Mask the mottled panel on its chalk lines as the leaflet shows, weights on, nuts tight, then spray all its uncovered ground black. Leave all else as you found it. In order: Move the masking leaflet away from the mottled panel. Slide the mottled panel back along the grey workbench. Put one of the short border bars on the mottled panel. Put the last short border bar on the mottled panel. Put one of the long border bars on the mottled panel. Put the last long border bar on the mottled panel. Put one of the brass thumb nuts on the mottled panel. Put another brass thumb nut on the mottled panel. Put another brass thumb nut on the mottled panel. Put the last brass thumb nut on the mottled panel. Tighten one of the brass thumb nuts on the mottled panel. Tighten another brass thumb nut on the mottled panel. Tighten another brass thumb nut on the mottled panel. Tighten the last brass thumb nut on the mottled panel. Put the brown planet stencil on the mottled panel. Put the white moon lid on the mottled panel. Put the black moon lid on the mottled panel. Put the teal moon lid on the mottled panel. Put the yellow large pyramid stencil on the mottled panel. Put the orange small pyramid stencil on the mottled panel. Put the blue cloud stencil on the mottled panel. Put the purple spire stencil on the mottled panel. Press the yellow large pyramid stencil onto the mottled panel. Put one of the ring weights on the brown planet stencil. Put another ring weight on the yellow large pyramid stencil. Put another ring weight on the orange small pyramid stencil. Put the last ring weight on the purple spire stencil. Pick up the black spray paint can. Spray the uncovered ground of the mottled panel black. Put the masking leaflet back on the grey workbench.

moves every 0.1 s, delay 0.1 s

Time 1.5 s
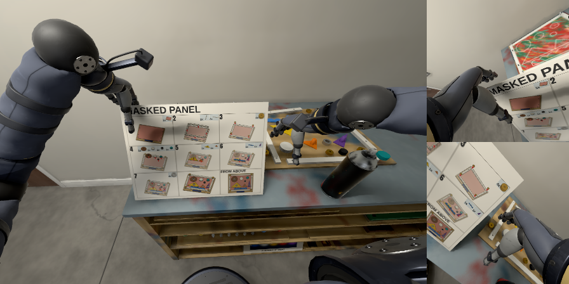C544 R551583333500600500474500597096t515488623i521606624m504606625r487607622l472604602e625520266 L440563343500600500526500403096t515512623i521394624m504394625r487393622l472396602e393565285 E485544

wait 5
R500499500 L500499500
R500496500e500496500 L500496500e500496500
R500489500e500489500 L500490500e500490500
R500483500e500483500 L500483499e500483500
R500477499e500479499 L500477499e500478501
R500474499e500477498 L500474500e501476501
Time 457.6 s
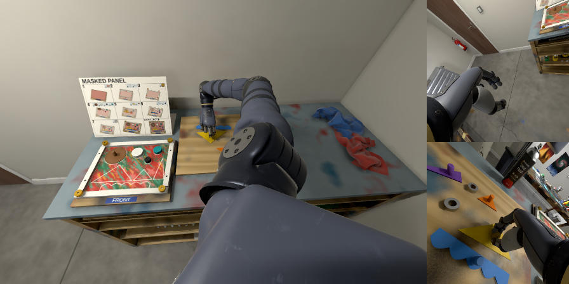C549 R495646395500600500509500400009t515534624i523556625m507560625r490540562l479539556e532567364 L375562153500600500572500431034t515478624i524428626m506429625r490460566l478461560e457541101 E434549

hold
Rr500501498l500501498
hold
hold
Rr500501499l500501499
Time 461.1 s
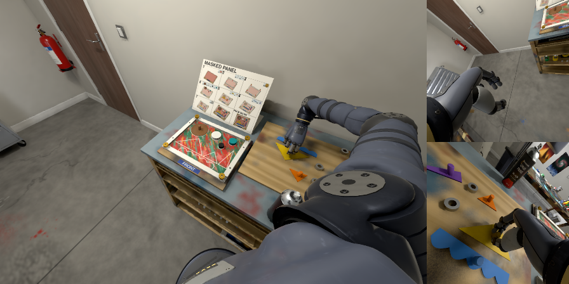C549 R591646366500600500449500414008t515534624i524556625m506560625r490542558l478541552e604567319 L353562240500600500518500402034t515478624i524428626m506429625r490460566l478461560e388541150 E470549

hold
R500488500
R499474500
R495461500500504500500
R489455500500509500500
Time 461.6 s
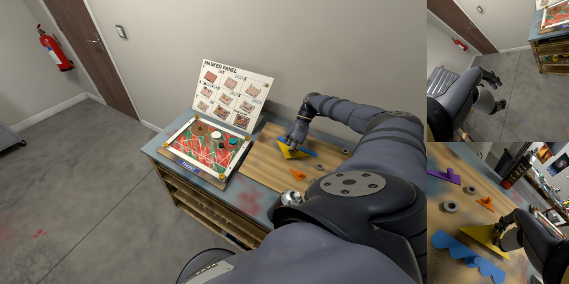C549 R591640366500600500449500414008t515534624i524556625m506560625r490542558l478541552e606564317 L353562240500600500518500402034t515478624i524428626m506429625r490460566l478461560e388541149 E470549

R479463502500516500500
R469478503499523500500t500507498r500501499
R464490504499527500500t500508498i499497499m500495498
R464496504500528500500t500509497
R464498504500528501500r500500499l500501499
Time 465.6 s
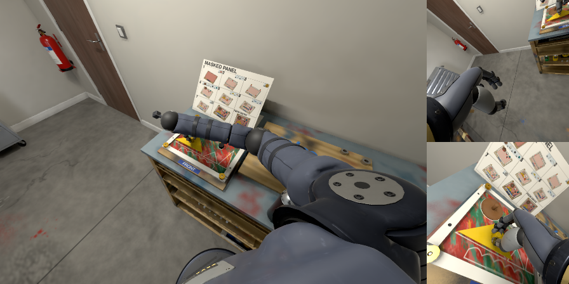C549 R470638378500600500552500585008t514534624i524556625m506560625r490543557l479541552e535594334 L353563240500600500518500402034t515478624i524428626m506429625r490460566l478461560e389541150 E470549

R499506501500501500500
R498512502
R499513501
R500510500t501506498i500499499
R500505500
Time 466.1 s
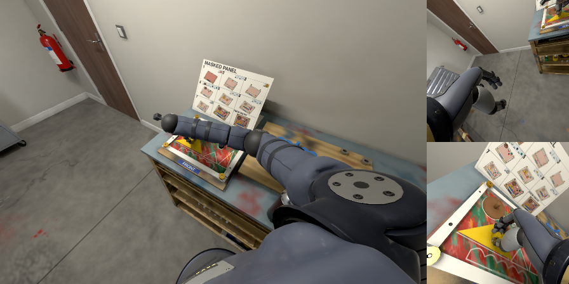C549 R470642378500600500553500585008t514534624i524556625m506560625r490543557l479541552e534595333 L353563240500600500518500402034t515478624i524428626m506429625r490460566l478461560e389541150 E470549

hold
hold
hold
R500500500
hold
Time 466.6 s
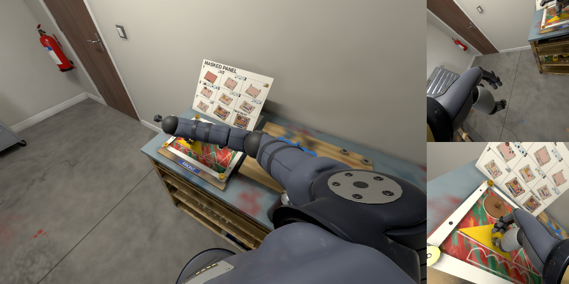C549 R470644378500600500553500585008t515535624i524556625m506560625r490543557l479541552e534596333 L353563240500600500518500402034t515478624i524428626m506429625r490460566l478461560e388541150 E470549

hold
Rt500503499m500497499
Rt500501500i500499500m500499500
Rt500499500i500501500m500501500
Rt500498500i500503500m500503500
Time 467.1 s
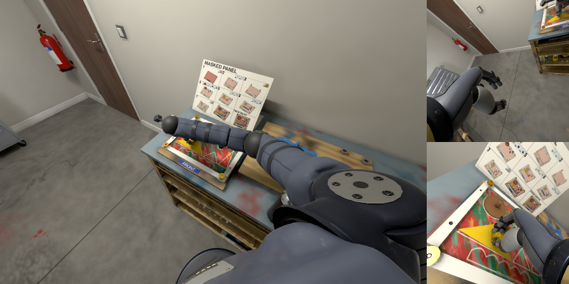C549 R470644378500600500553500585009t515534624i524556625m506560625r490543557l479541552e534596333 L353563240500600500518500402034t515478624i524428626m506429625r490460566l478461560e388541150 E470549

Rt500497500i500504500m500504500
Rt500495500i500508500m500506500r500500501l500500501
Rt500494500i500509500r500500502l500499504
Rr500497504l500499503
Rr500498504
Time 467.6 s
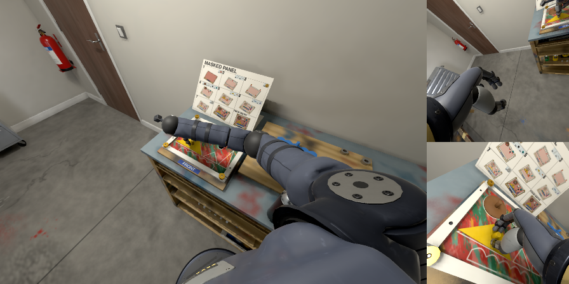C549 R470644378500600500553500585021t514529624i524564625m506566625r490543558l478541553e534596333 L353563240500600500518500402034t515478624i524428626m506429625r490460566l478461560e388541150 E470549

Rr500499502l501498503
Rm500501500r500500502
Rr500500502l501499503
Rr500500502
Rr500500502
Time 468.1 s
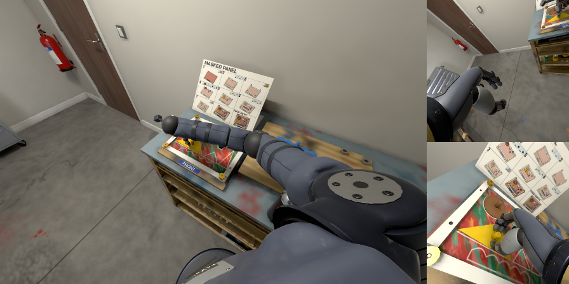C549 R470644378500600500553500585026t514526624i524567625m506568625r490540563l479538558e534596333 L353563240500600500518500402034t515478624i524428626m506429625r490460566l478461560e388541150 E470549

Rr500500502l500500501
hold
hold
hold
Rl500501500
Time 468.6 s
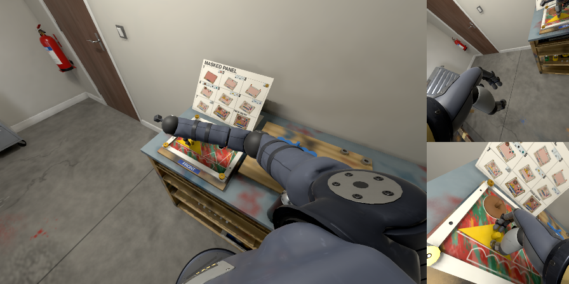C549 R470644378500600500553500585026t514526624i524567625m506568625r490540565l479538559e534596333 L353563240500600500518500402034t515478624i524428626m506429625r490460566l478461560e388541150 E470549

hold
hold
hold
hold
hold
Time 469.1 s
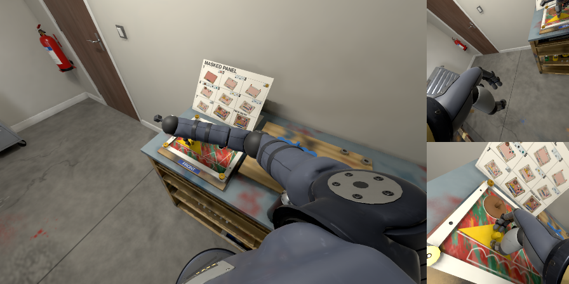C549 R470644378500600500553500585026t514526624i524567625m506568625r490541566l478539559e534596333 L353563240500600500518500402034t515478624i524428626m506429625r490460566l478461560e388541150 E470549

hold
hold
hold
hold
hold
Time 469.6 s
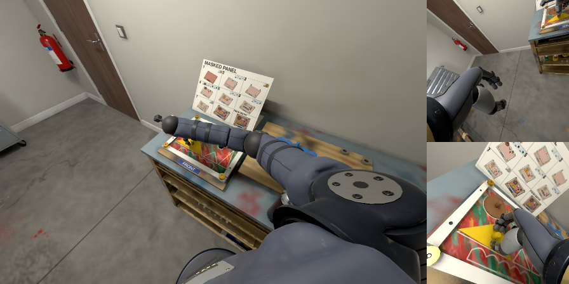C549 R470644378500600500553500585026t514526624i524567625m506568625r490541566l478539559e534596333 L353563240500600500518500402034t515478624i524428626m506429625r490460566l478461560e388541150 E470549

hold
hold
hold
hold
hold
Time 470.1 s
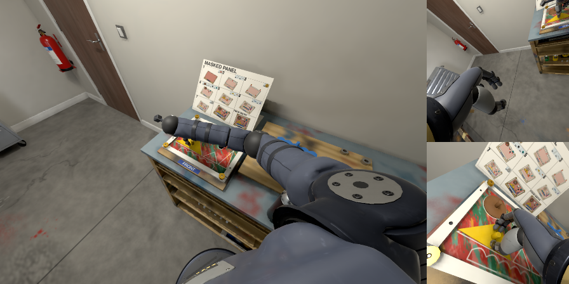C549 R470644378500600500553500585026t514526624i524567625m506568625r490541566l478539559e534596333 L353563240500600500518500402034t515478624i524428626m506429625r490460566l478461560e388541150 E470549

hold
hold
hold
hold
hold
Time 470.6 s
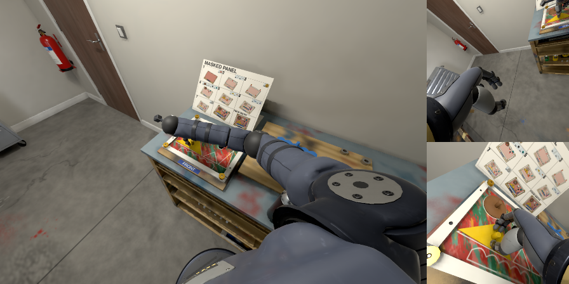C549 R470644378500600500553500585026t514526624i524567625m506568625r490541566l478539559e534596333 L353563240500600500518500402034t515478624i524428626m506429625r490460566l478461560e388541150 E470549

hold
hold
R500498500
R500489500
R502477499500501500500t501499500i500502500m500501500
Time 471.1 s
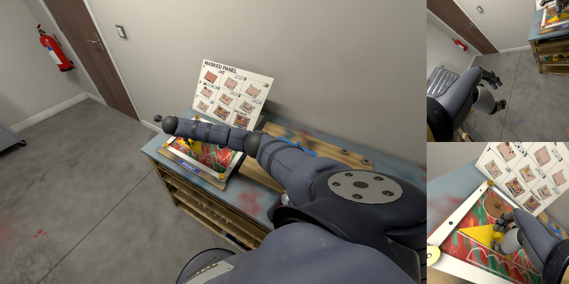C549 R470644378500600500553500585026t514526624i524567625m506568625r490541566l478539559e534596333 L353563240500600500518500402034t515478624i524428626m506429625r490460566l478461560e388541150 E470549

R512468496500502499500e511489508
R525465491500504499500e521489508
R540473486499507500500t500499500e536488508
R552486482499509500500e550475512
R558495480499510500500e556467511
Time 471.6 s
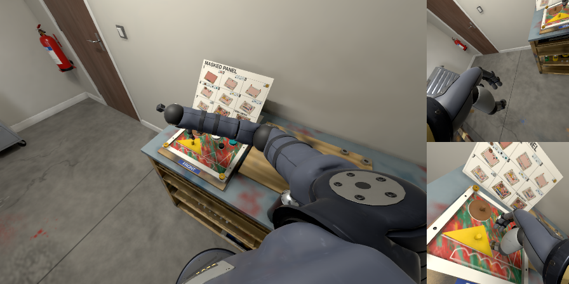C549 R480629375500600500558500581029t515525624i524569625m506569625r490541566l478539559e544591336 L353563240501600500518500402034t515478624i524428626m506429625r490460566l478461560e389541150 E470549

R560499479499510500500e555470504
R559501478499510499500e552477496
R558501478499510499500e550480491
R558500479499510500500e549478487
R559500479499511500500e549479482
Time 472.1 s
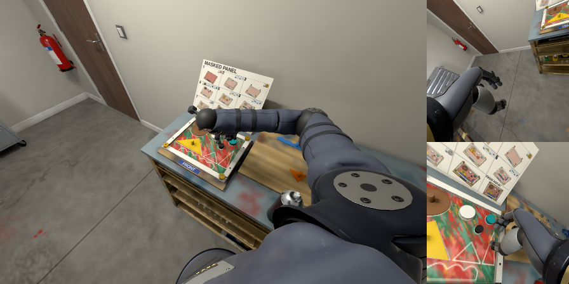C549 R511627364500600501572500570029t515525624i524569625m506569625r490541566l478539559e573576337 L353563240500600500518500402034t515478624i524428626m506429625r490460566l478461560e388541150 E470549

R559501478499511499500e549482477
R559501478499510499500e546481473
R558500479499510499500
R557500479499510500500
R557500479499510500500
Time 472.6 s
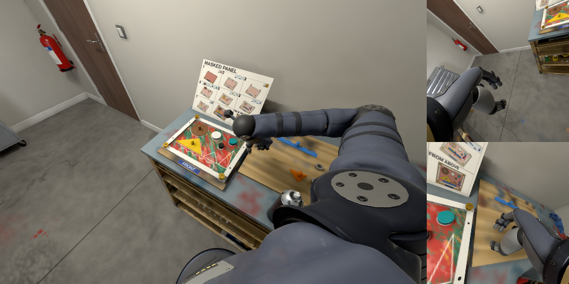C549 R543627352500600500584500554029t515525624i524569625m506569625r490541566l478539559e599565324 L353563240500600500518500402034t515478624i524428626m506429625r490460566l478461560e388541150 E470549

R557500479499510500500
R557500479500510500500
R557501480500509499500
R554504481500509499500
R547508482500508500500e511474467
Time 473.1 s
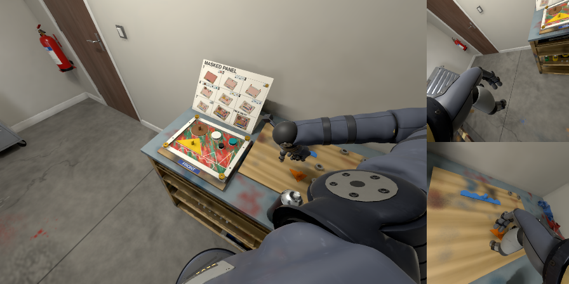C549 R575628341500600500593500538029t515525624i524569625m506569625r490541566l478539559e617546302 L353563240500600500518500402034t515478624i524428626m506429625r490460566l478461560e388541150 E470549

R533513488499506500500
R518514494
R507510498500501500500
hold
R500500500
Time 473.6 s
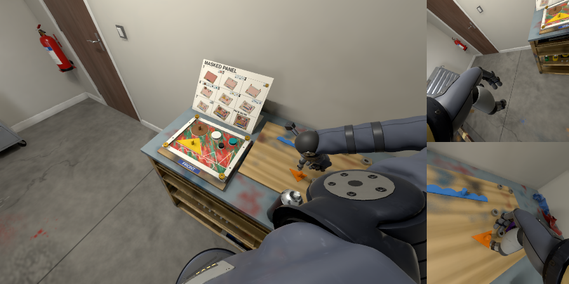C549 R590633335500600499596501529029t515525624i524569625m506569625r490541566l478539559e620538293 L353562240500600500518500402034t515478624i524428626m506429625r490460566l478461560e388541150 E470549

hold
hold
hold
hold
hold
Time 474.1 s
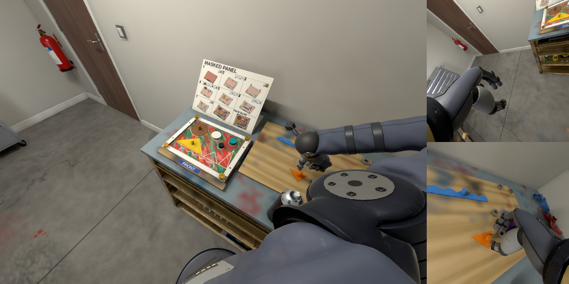C549 R591633335500600500596500529029t515525624i524569625m506569625r490541566l478539559e620538293 L353562240500600500518500402034t515478624i524428626m506429625r490460566l478461560e388541150 E470549

R500509500
R500518499500500499500
R500521499
R501520500t500503500i500498500m500498500
R501517500i499500500m500499500
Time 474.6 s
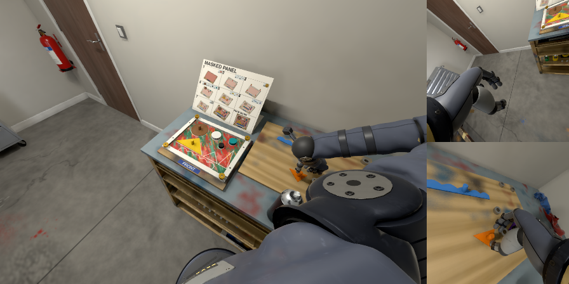C549 R590640335501600500596500529029t515525624i524569625m506569625r490541566l478539559e619541297 L353562240500600500518500402034t515478624i524428626m506429625r490460566l478461560e388541150 E470549

R500513499t500507499i499498500m500497500r500500498l501500498
Rt499500500i500501500m500501500r500500501l501500500
R500502500t500503499i500499500m500498500r500500499
R500500500t500498501i501499501m500500501r500500501
Rt500502501i500497501m500496501l500500501
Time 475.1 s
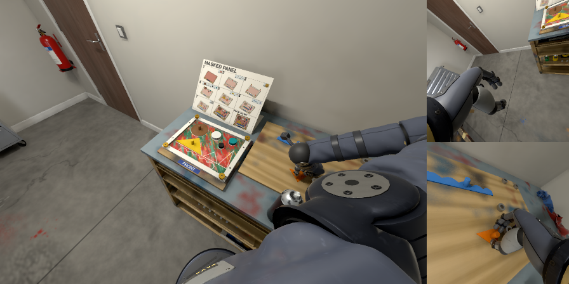C549 R591645335501600500596499529024t515529624i523568625m506567625r490540565l479539559e618544300 L353562240500600500518500402034t515478624i524428626m506429625r490460566l478461560e388541150 E470549

Rt500502501i500496500m500496500
Rt500505500i500494500m500494500
Rt500505500i500494500m500494500
Rt500505500i500495500m500495500
Rt500505500i500494500m500494500
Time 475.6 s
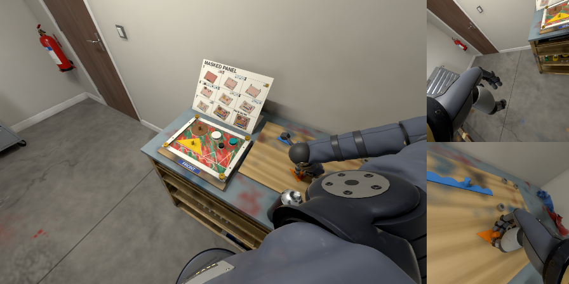C549 R591645335501600500596500529013t515533625i524562626m506561626r490541566l479539560e618544300 L353562240500600500518500402034t515478624i524428626m506429625r490460566l478461560e388541150 E470549

Rt500500499i500494500m500499500
Rt500503499i500498499m500498499
Rt501509497i499498498m500497497r500500499l500500499
Rt501511497m500496498r500500497l500500497
hold
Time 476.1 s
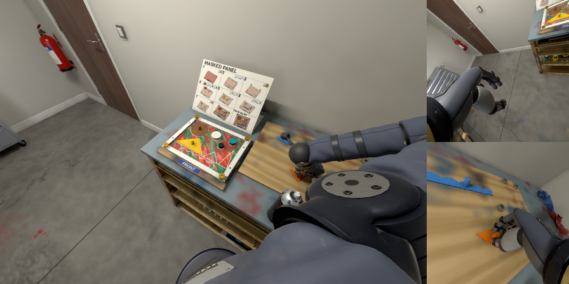C549 R591645335501600500596500529009t515534625i524558625m506558626r490541566l479539560e618544300 L353562240500600500518500402034t515478624i524428626m506429625r490460566l478461560e388541150 E470549

Rt500508498i499496499r500500497l501500497
Rr500500497l501501498
Rl501501498
Rr500500497l500500498
hold
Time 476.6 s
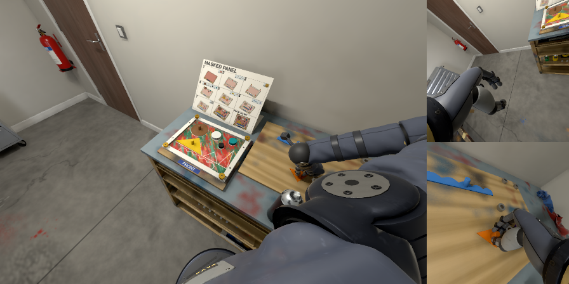C549 R591645335501600500596499529008t515535624i524559625m506559626r490540561l479540555e618544300 L353562240500600500518500402034t515478624i524428626m506429625r490460566l478461560e388541150 E470549

Rr500501498l500500498
hold
hold
Rr499501499l500501499
hold
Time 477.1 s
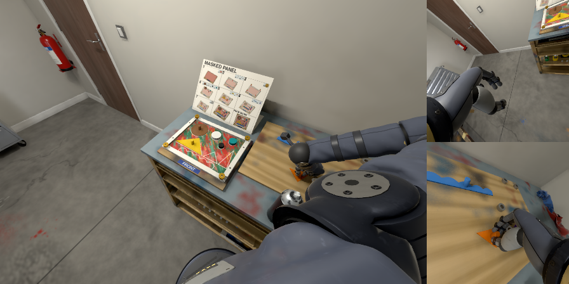C549 R591645335501600500596500529008t515535624i524559625m506559626r490541558l479540553e618544300 L353562240500600500518500402034t515478624i524428626m506429625r490460566l478461560e388541150 E470549

hold
hold
hold
hold
hold
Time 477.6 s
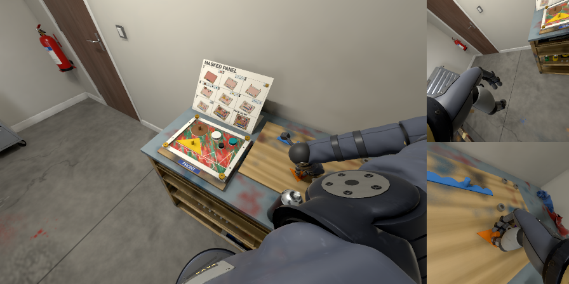C549 R591645335501600500596500529008t515535624i524559625m506559626r490542558l478541552e618544300 L353562240500600500518500402034t515478624i524428626m506429625r490460566l478461560e388541150 E470549

R500487500
R499473501
R497461508500496500500
R494457517500491500500
R489466533500483500500
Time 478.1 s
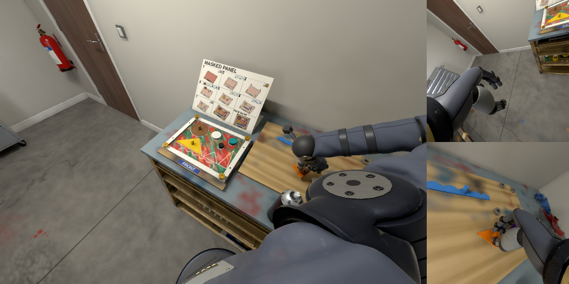C549 R590635337501600500595499532008t515535624i524559625m506559626r490542558l478541552e620539295 L353562240500600500518500402034t515478624i524428626m506429625r490460566l478461560e388541150 E470549

R484479548500475500500t501509498m500495498r500501499
R481490555500472500500t501510497i499495498
R481496554500471500500m500494497l500501499
R480499550501471501500r500501499
R479500546501472501500t501510497
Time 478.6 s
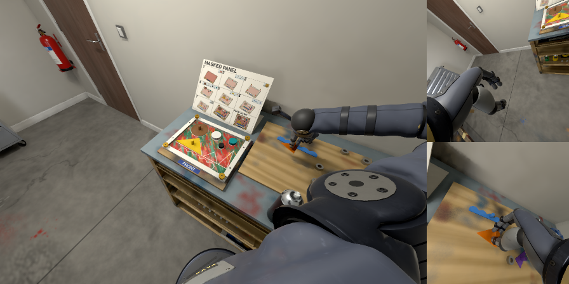C549 R581624361501600499572500569008t515535625i524559625m506559626r490543557l478541552e619540297 L353562240500600500518500402034t515478624i524428626m506429625r490460566l478461560e388541149 E470549

R478500540501472500500
R476501535501471500500r500500499
R474501530501471500500
R474501525501471501500
R473501521500471501500
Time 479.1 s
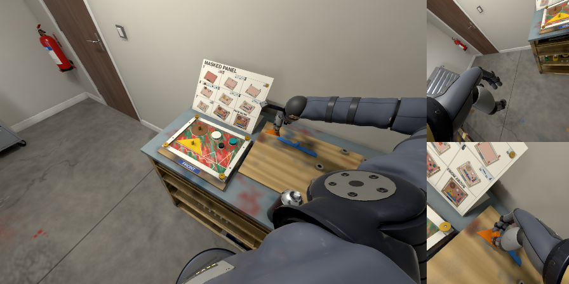C549 R569624382501600500526500597008t515535625i524558625m506558625r490543556l478542551e616547304 L353562240500600500518500402034t515478624i524428626m506429625r490460566l478461560e388541150 E470549

R471501517500471500500
R470501513501472500500
R470500510501472501500
R469500506500471501500
R468500503500471500500
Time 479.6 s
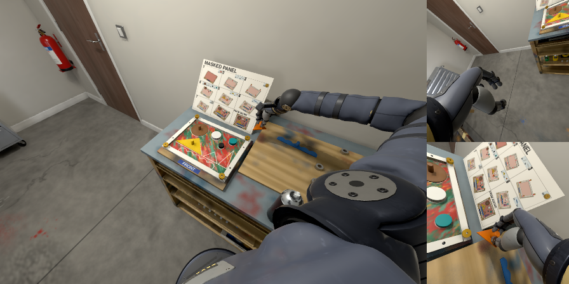C549 R553624391500600500472500596008t516535625i524558625m506558625r490543556l478542551e612553310 L353562240500600500518500402034t515478624i524428626m506429625r490460566l478461560e388541150 E470549

R468500500500472500500
R467500496500472500500e489508514
R465500491501471500500t500510497m500495498
R464499488501471500500t500509497i500496499m500496498
R463500482500471500500t500508497
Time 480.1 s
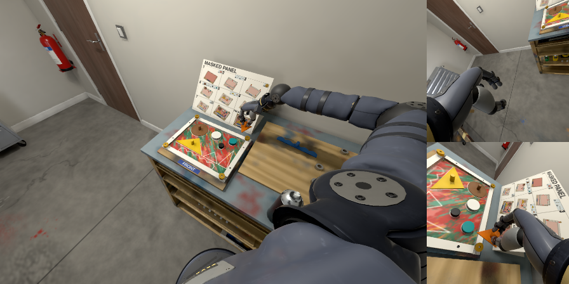C549 R534624390500600500427500568008t515535625i524558625m506558625r490543556l478542551e606558318 L353563240500600500518500402034t515478624i524428626m506429625r490460566l478461560e388541150 E470549

R462500477500471500500t500508498m500496499r500500501
R460500471500472500500i499497499l501499501
R459501466499472500500
R458503463499472500500
R458507462500472501500
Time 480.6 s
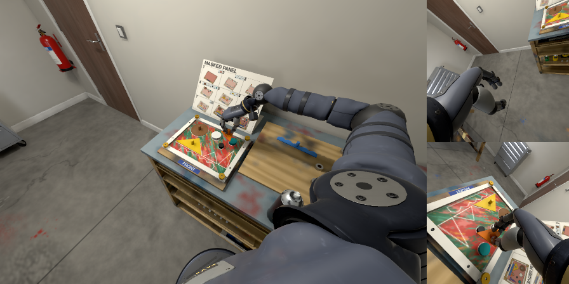C549 R513624376500600500402500520008t515535625i524559625m507559626r490543557l478541552e598565325 L353563240500600500518500402034t515478624i524428626m506429625r490460566l478461560e388541150 E470549

R462518465500474501500e477514514
R469528471500479500500
R481529483500488500500
R493525494499495500500
R500514499
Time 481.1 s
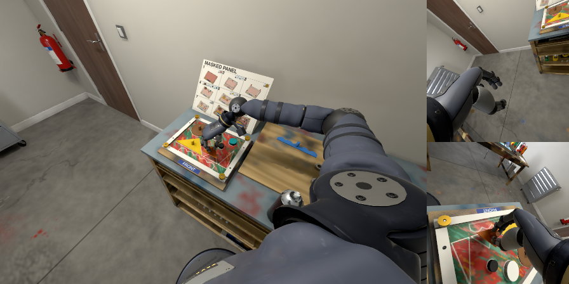C549 R495635359500600500402500479008t515535625i524559625m507559626r490543557l479541552e587573331 L353563240500600500518500402034t515478624i524428626m506429625r490460566l478461560e389541150 E470549

hold
R501500500
hold
hold
Ri499496499m499495498
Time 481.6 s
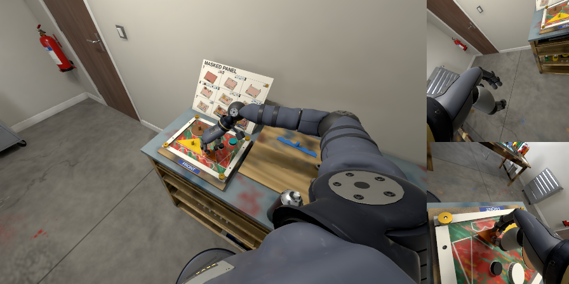C549 R495639359500600500403500478008t515535625i524559625m507559626r490543557l479541552e586575331 L353563240500600500518500402034t515478624i524428626m506429625r490460566l478461560e388541150 E470549

hold
hold
R501505501
R501511502501499500500
R500513502501498500500
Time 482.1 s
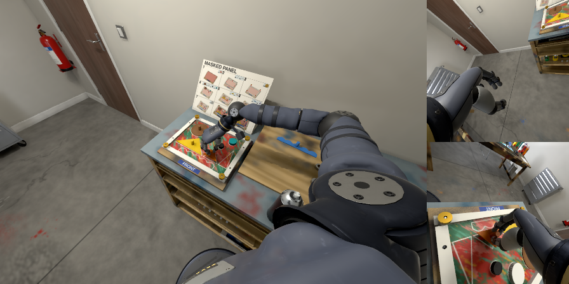C549 R495639359500600500403500478008t515535625i524559626m506558626r490543557l479541552e586575331 L353563240500600500518500402034t515478624i524428626m506429625r490460566l478461560e388541150 E470549

R500511501
R501507500
hold
hold
Rt501510497m500495498
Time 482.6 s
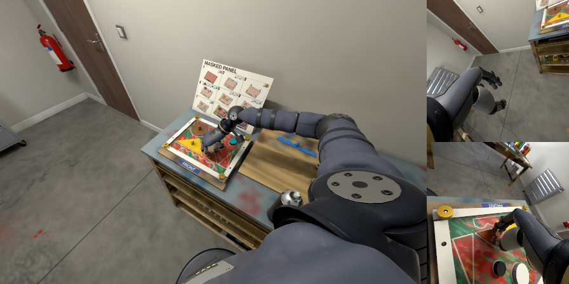C549 R495644360500600501403500476008t515535625i524559625m506558626r490543557l479541552e585577331 L353563240500600500518500402034t515478624i524428626m506429625r490460566l478461560e388541150 E470549

Rt501511496i499495498m500494497r500500499l500501499
hold
hold
R500501500
Rt500506499i499498500m500497499
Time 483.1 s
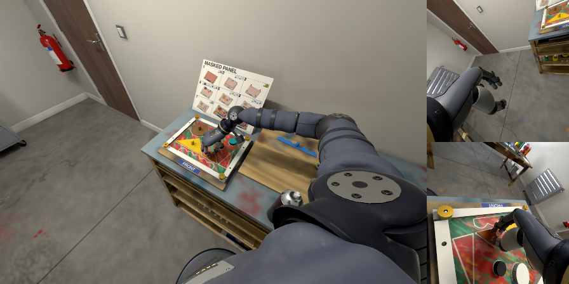C549 R495644360500600501403500476008t515536624i524558625m506558625r490543556l478542551e585577331 L353563240500600500518500402034t515478624i524428626m506429625r490460566l478461560e388541150 E470549

Rt500501500i500499500m500499500
Rt500499500i500501500m500501500
Rt500498500i500503500m500503500
Rt500497500i500504500m500504500
Rt500493500i500507500m500508500r500499502l500499501
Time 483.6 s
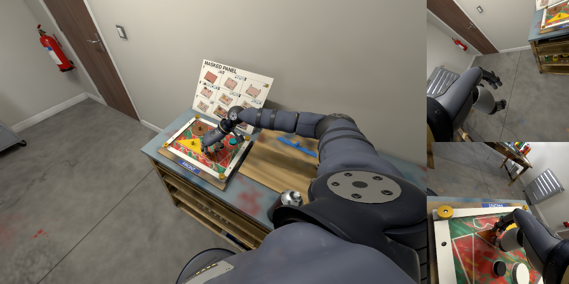C549 R495644360500600500403500476011t515533625i524560625m506560625r490543556l478542551e585577331 L353563240500600500518500402034t515478624i524428626m506429625r490460566l478461560e388541150 E470549

Rt500493500i500506500m500507500r500497503l500498504
Rr500498506l501497504
Rr500500504l501499505
Rr500500503
Rr500500502l500500503
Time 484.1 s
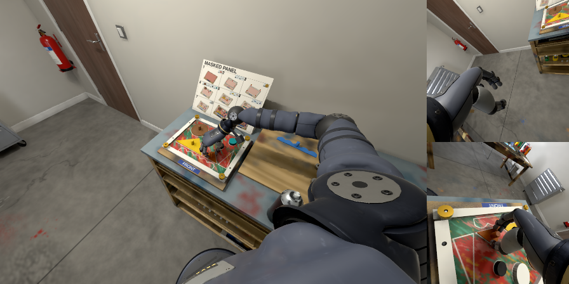C549 R495644360500600500403500476026t515526625i524567626m506568626r490541561l479539556e585577331 L353563240500600500518500402034t515478624i524428626m506429625r490460566l478461560e388541150 E470549

Rr500500502
Rr500500502l500500502
Rr500500502
hold
Rr500500501
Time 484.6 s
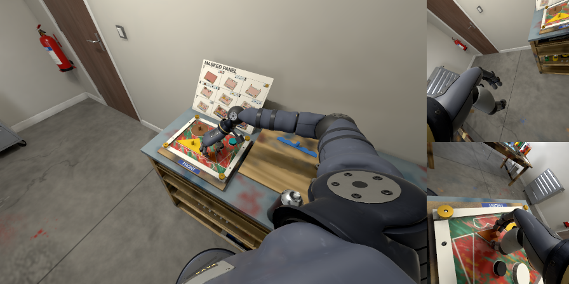C549 R495644360500600500403500476027t515526625i524567626m506568626r490541565l478539559e585577331 L353563240500600500518500402034t515478624i524428626m506429625r490460566l478461560e388541150 E470549

hold
hold
hold
hold
hold
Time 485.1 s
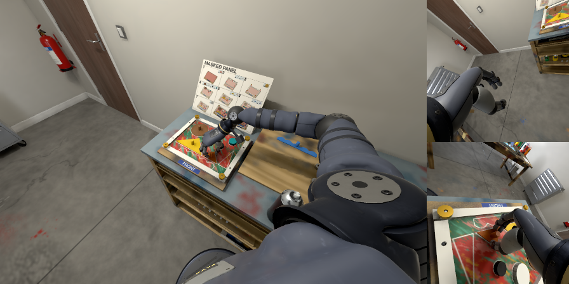C549 R495644360500600500403500476027t515526625i524567626m506568626r490541566l478540559e585577331 L353563240500600500518500402034t515478624i524428626m506429625r490460566l478461560e388541150 E470549

hold
hold
hold
hold
hold
